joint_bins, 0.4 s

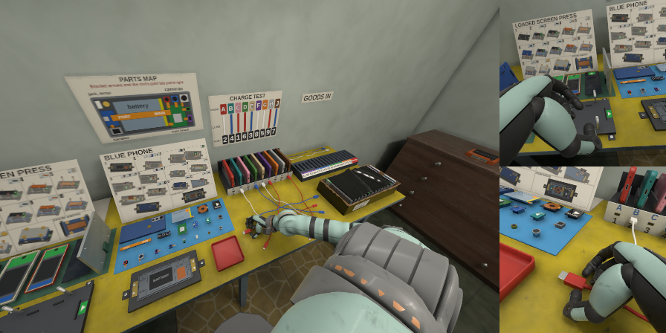R joints -14 55 -18 104 51 -22 55, 359 -341 799, 18 54 -82, 95 -31 0, 14, tips 15 21 90, 14 58 92, 5 36 62. L joints -8 58 9 129 89 -68 59, 375 289 1014, 2 -57 -82, -100 -4 0, 14, tips 14 -21 90, 14 -58 92, 5 -36 62. Torso joints 319. Base. Head -43 36. Camera 84 -60 1461, 56 -55 -61, -68 -73 4

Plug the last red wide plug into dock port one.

128 128 128 128 128 128 128 25 128 133 128 128 125 128 128 128 128 128 128 128 128 128 128 128 44 128 128 128 128 128 128 128 128 128 128 128 128 128 128 128
